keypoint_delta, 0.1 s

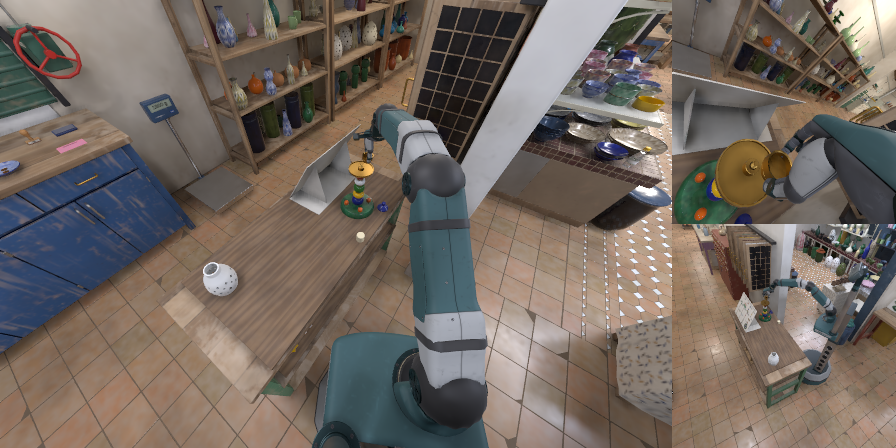R 126 530 764, 0 100 0, -6 0 100, 23, tips 16 20 124, 15 72 125, 6 45 63. Base. Head 7 52. Camera 847, 0 79 62, 100 0 0

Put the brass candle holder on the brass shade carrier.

R489502501499500515500500485t501514497i501485497 B500500500
